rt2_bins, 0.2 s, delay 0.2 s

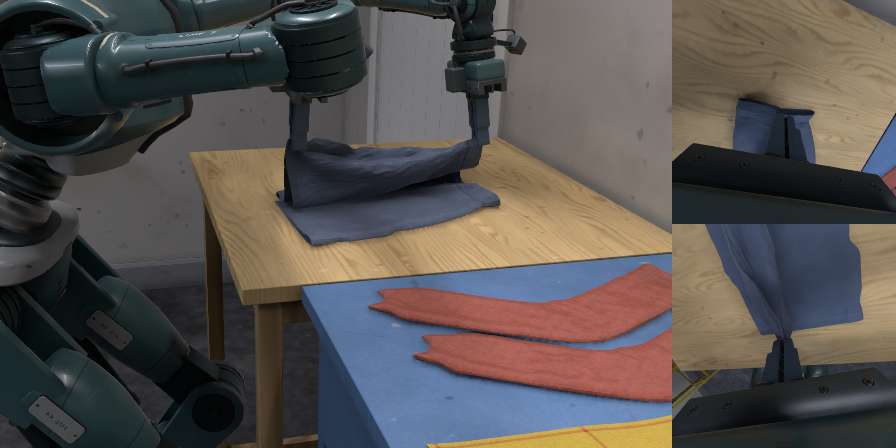R 313 22 911, -4 13 -99, 30 -94 -13, 3. L 595 136 892, 14 -9 -99, 28 -95 12, 2. Base. Camera 358 -1167 1212, 1 94 -34, 100 0 2

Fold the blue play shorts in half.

0 132 117 119 132 130 128 249 130 121 121 129 127 128 255 128 128 128
